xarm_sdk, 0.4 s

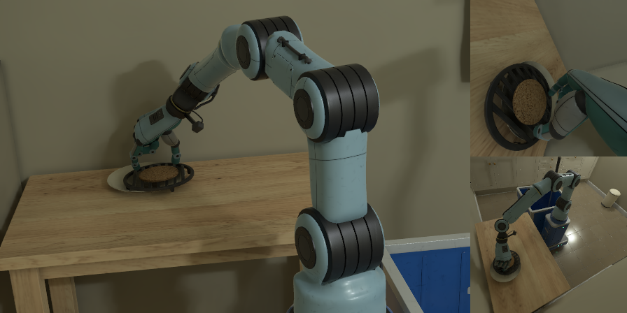R 577 -689 51, 2 -43 -90, 99 11 -3, 54, tips 18 7 148, 18 104 149, 7 52 89, -12 48 79, -26 47 71. Camera 500 1192 761, -6 -93 -35, -99 9 -6
arm.set_servo_cartesian([576.9, -688.6, 50.7, -177.9, 25.3, 97.0])
arm.set_gripper_position(399)
arm.move_thumb(18.1, 6.7, 148.2)
arm.move_index(17.9, 104.2, 149.4)
arm.move_middle(7.0, 51.9, 88.7)
arm.move_ring(-11.9, 47.5, 78.7)
arm.move_little(-25.8, 47.0, 70.8)

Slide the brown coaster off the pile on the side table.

arm.set_servo_cartesian([576.3, -687.9, 37.6, -177.9, 25.3, 97.0])
arm.set_gripper_position(397)
arm.move_thumb(18.2, 6.2, 148.1)
arm.move_index(18.0, 104.4, 149.4)
arm.move_middle(7.0, 51.9, 88.8)
arm.move_ring(-12.0, 48.4, 78.3)
arm.move_little(-25.3, 47.2, 70.9)
